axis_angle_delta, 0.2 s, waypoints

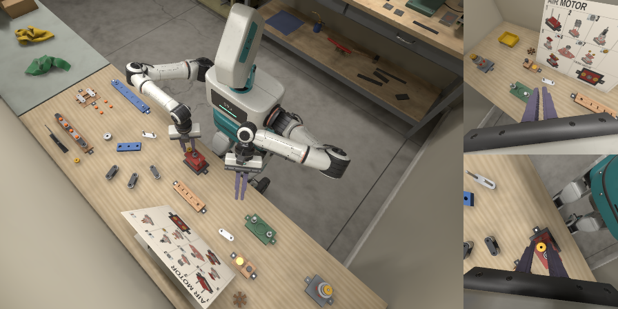R 353 -58 108, 0 1 -100, -74 68 0, 29. L 410 287 223, 47 33 -82, 57 -82 0, 9. Base. Camera 700 456 1151, -38 -29 -88, -65 76 3

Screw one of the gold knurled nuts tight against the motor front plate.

right position: 0.0 -0.1 0.0; rotation: -0.14 -0.23 0.96 0.3; gripper: 1.9
left position: 0.0 0.0 0.0; rotation: -0.31 0.21 0.93 0.7; gripper: 1.0
base: 0.0 0.0 0.0
